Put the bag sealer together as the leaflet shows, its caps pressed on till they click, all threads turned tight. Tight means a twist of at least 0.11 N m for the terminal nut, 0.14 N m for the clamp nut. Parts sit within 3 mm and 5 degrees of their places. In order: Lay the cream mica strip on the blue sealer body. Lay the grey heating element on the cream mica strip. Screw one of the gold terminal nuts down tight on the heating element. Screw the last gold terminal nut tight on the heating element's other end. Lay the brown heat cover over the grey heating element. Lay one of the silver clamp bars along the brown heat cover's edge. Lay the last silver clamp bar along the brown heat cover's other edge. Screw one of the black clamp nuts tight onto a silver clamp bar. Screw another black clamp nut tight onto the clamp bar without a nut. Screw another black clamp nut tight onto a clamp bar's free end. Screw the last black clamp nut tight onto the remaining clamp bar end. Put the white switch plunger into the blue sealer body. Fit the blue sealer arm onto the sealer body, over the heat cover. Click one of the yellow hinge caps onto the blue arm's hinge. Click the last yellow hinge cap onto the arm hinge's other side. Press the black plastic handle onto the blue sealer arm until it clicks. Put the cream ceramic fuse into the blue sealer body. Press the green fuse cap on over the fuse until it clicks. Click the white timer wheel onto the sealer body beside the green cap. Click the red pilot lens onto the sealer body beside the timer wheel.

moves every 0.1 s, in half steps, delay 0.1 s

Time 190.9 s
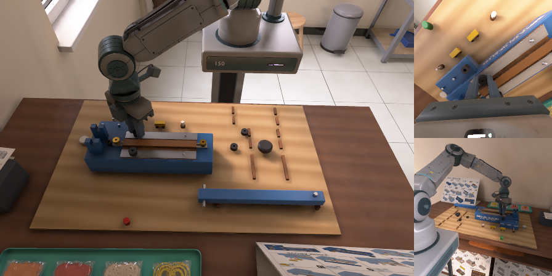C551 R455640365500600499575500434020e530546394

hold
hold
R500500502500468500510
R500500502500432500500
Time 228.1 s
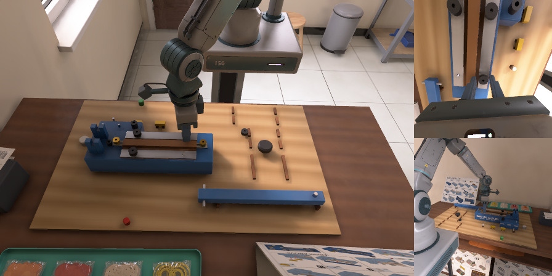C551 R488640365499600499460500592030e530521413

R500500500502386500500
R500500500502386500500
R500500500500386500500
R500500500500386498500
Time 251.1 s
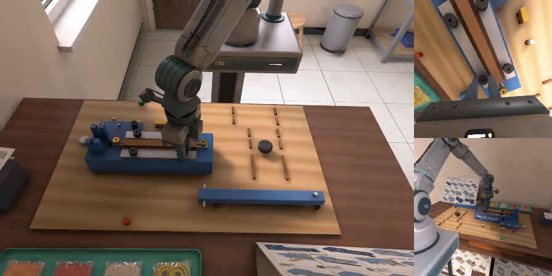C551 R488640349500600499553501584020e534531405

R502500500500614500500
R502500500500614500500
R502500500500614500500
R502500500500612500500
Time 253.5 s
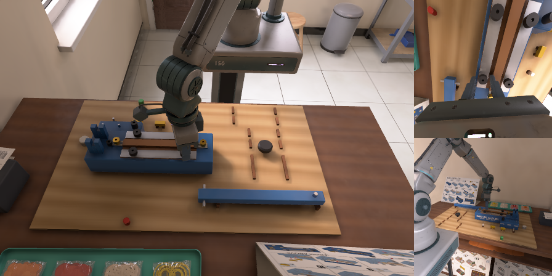C551 R488640350499600499453500588030e524526409

R500500500500388500500
R500500500500386498500
R498498500500386500500
R500500500500386500500
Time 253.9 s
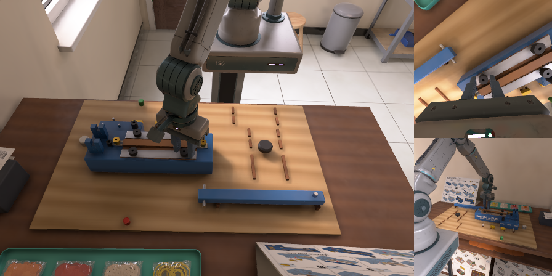C551 R487640349500600499403500525030e516525411

R502500500500386500500
R500500500500386500500
R498500500500388500500
R500500500500388500500
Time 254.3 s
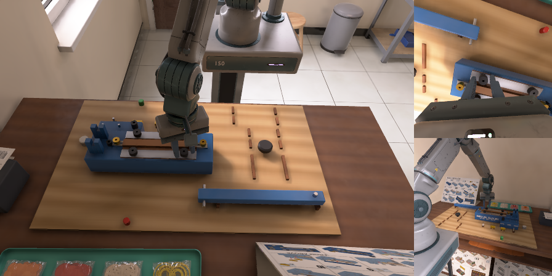C551 R488640349500600499416499446030e508524414

R500500500500386500500
R500500500500386500500
R500500500500386500500
R500500500500390500500e470504509
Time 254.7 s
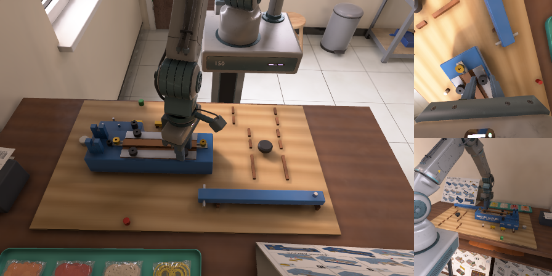C551 R488640349500600499484499401030e500525416

R500500500500408500500
R500500500500434500480
R500500502500486500500
R500500502500538500500
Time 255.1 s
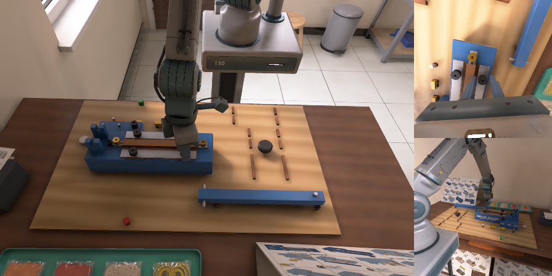C551 R488640350500600499528500404021e497525417

R500500500500580500500
R500500500500604500500
R500500500500614500500
R500500500500614500500
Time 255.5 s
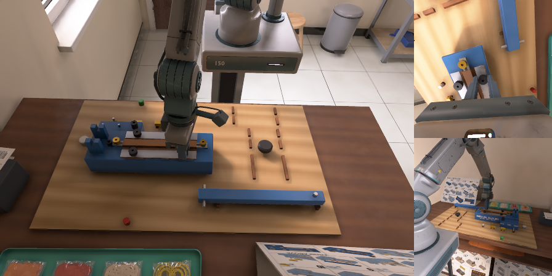C551 R488640349500600499462499408021e503524415

R500500500500614500500
R500500500500614500500
R500500500500614500500
R500500500500612500500
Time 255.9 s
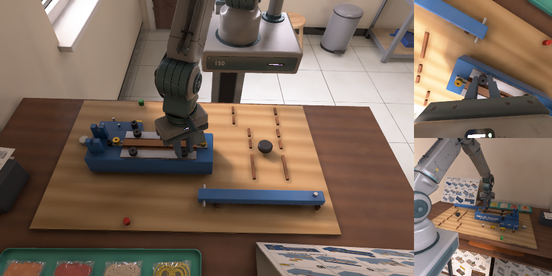C551 R488640349500600499406500466021e510524413

R502500500500614500500
R502500502500614500500
R502500502500614500500
R502500502502612500500
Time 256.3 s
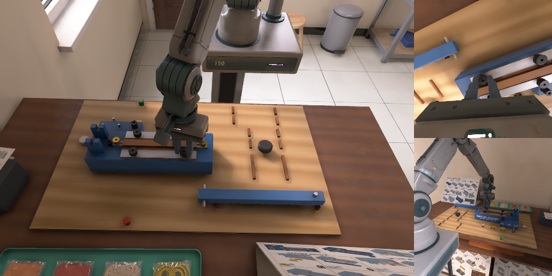C551 R488640349500600499411500546021e518525411

R502500502502614500500e543512484
R502500500500614500500
R502500500500614500500
R502500500500614500500
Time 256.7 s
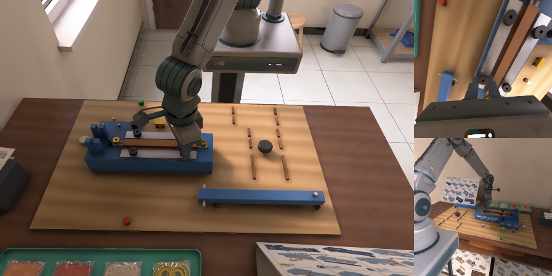C551 R488640349500600499474501597021e526527408

R502500500500614500500
R502500500500612500500
R502500500500612500500
R502500500500614500500
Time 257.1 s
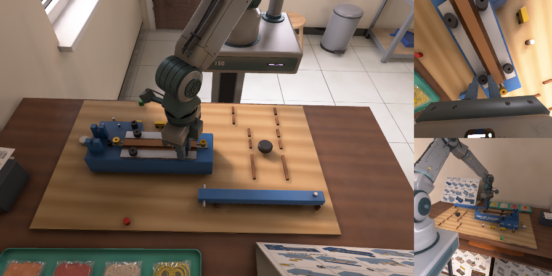C551 R488640349500600499554501584021e534531405

R502500500500614500500e541526484
R502500500500614500500
R502500500500614500500
R502500500500612500500
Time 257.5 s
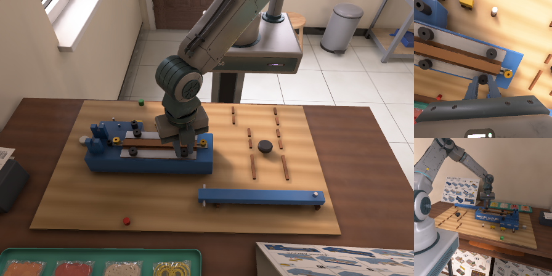C551 R488640349500600499598500517021e542536402

R502500500500600500500
R502500500500582500500
R502500500500548500500
R502500500500518500500
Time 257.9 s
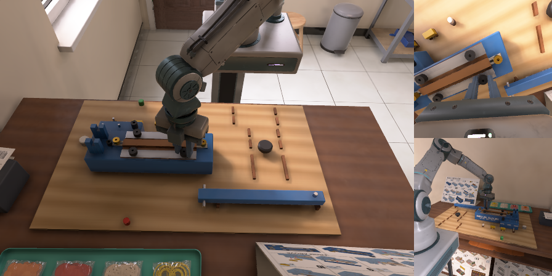C551 R488640349500600499592500460021e547540400

hold
hold
R502500500500466500510
R502500500500430500509
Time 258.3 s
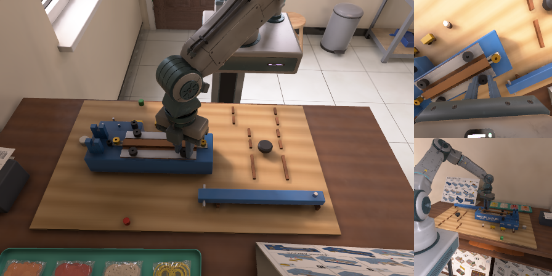C551 R488640349500600499594500466030e546539400

R500500500500404500500
R498500502500392500500e472478509
R498500502500386500500
R500500500500384500500
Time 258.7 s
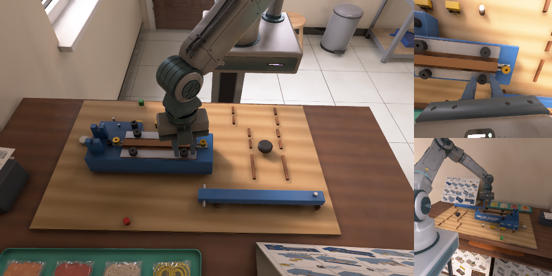C551 R488640349500600499592501539030e540534403

R500500500500384500500
R500498500500386500500
R500500500500386500500
R498500500500386500500
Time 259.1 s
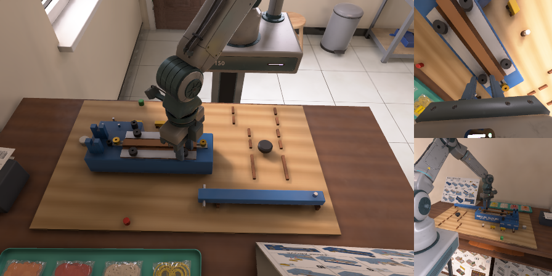C551 R488640349500600499532501595030e532530405

R498500500500386500500
R500498500500384500500
R500498502500384500500
R500500502500386500500
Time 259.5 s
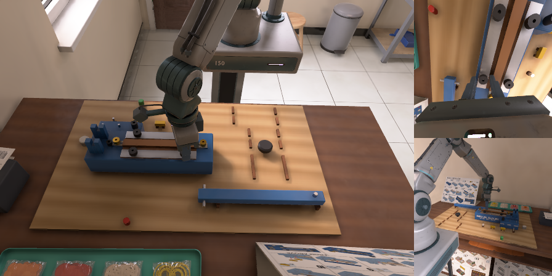C551 R488640349500600499451501587030e524526408

R500500500500386500500
R500500500500386500500
R500500500500386500500
R500500500502386500500
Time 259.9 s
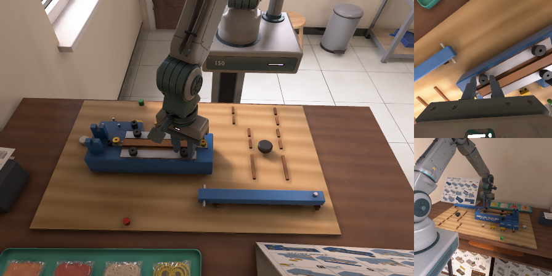C551 R488640350500600499403500522030e516525411

R500498500500384500500e469498511
R500500500500384500500
R500500500500386500500
R500500500500390500500
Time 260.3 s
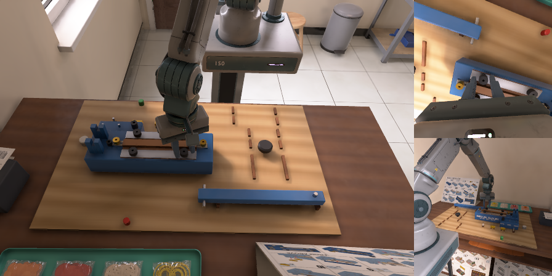C551 R488640349500600499418499442030e509524413

R500500500500406500500
R500498500500434500481
R500500500500486500500
R500500500500538500500
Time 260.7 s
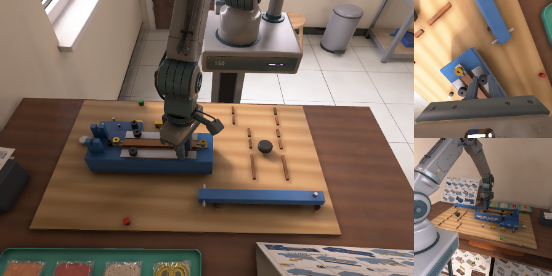C551 R488640349500600499452499412021e504524415

R500500500500580500500
R500500500500604500500
R500500502500614500500
R500500502500616500500
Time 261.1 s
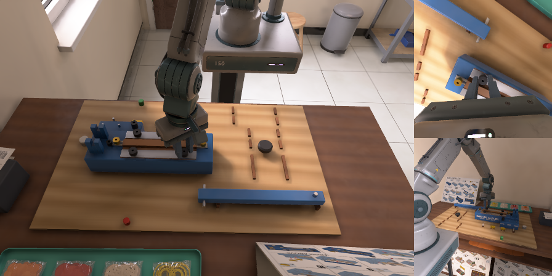C551 R488640349500600499407499462021e511524413

R500500502500616500500
R502500502500614500500
R502500502500614500500
R502500502500614500500
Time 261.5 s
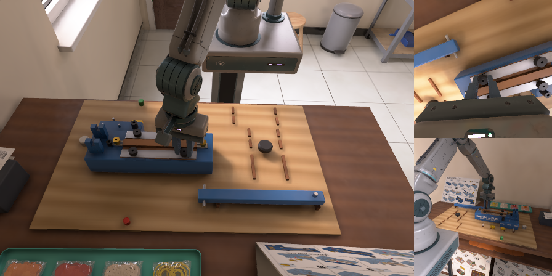C551 R487640349500600499410500543021e518525411

R502500502500616500500
R502500502500616500500
R502500502500614498500
R502500502500614498500e543516484
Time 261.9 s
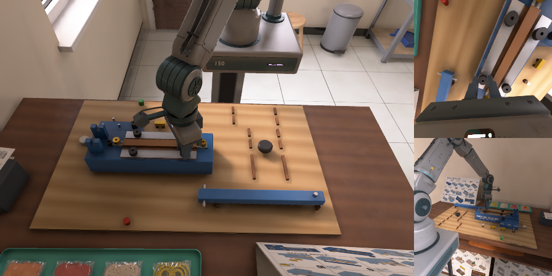C551 R487640349499600499472501596021e526527408

R502500500500614500500
R502500500500616500500
R502500500500616500500
R502500500500614500500
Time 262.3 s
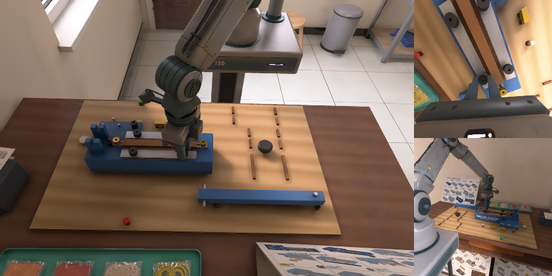C551 R487640350500600499553501585021e535531405

R502500500500614500500
R502500500500614500500
R502500500500614500500
R502500500500612500500
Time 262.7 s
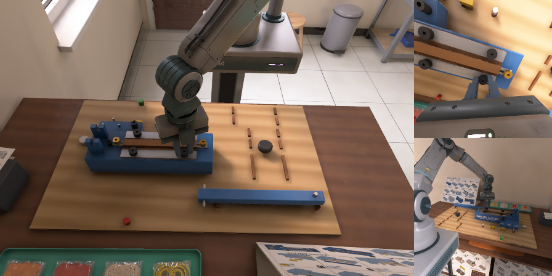C551 R488640350500600499598500518021e542536402

R502500500500602500500
R500500498500584500500
R500500498500550500500
hold
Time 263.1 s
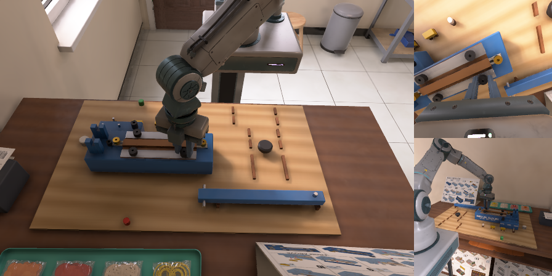C551 R488640350500600500592500460021e547540400

hold
hold
R500500500500466500510
R502500500500432500509e486486505
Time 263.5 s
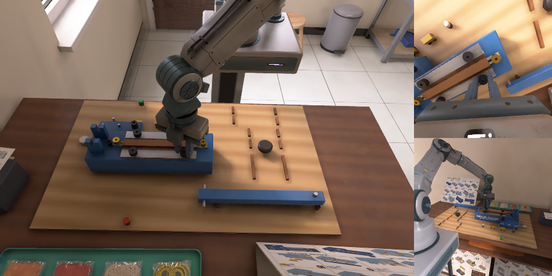C551 R488640349500600499594500467031e546539400

R500500500500406500500
R500500500500392500500
R498500500500386500500
R498500502500384500500
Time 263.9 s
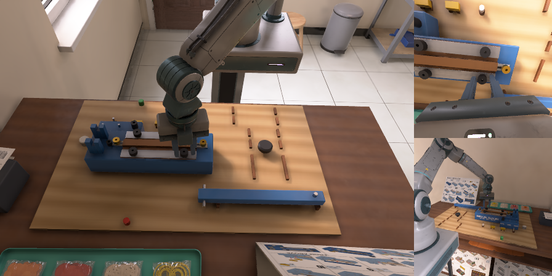C551 R488640349500600499592501539030e540535402

R500500500500384500500
R500498500500386500500
R500500500500386500500
R500500502500386500500
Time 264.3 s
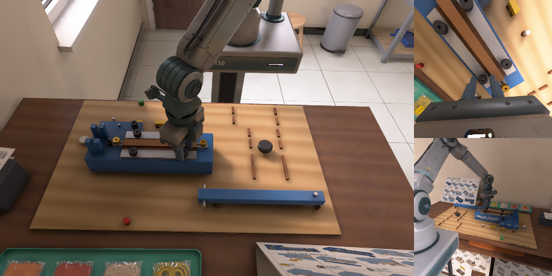C551 R488640349499600499532501595030e532530405

R500500500500384500500
R500498500500384500500
R500498500500386500500e467490510
R500500500500386500500
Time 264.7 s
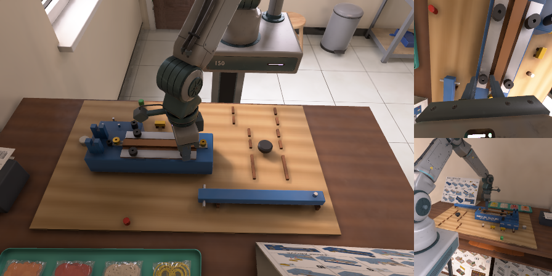C551 R488640349500600499451501587030e524526408

R500500500502386500500
R498500500502386500500
R498500500500386500500
R500500500500384500500
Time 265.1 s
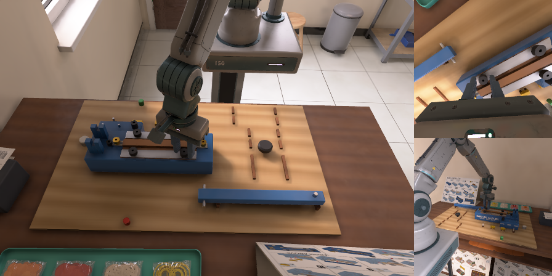C551 R488640349500600499403500522030e517525411

R500500502500384500500
R500500500500386500500
R500500500500386500500
R500498500500388500500
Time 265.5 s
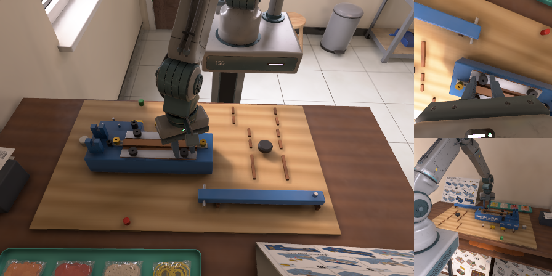C551 R488640349499600499418499442030e509524413

R500498500500406500500
R500500500500434500481
R500500500500486500500
R500500500500538500500
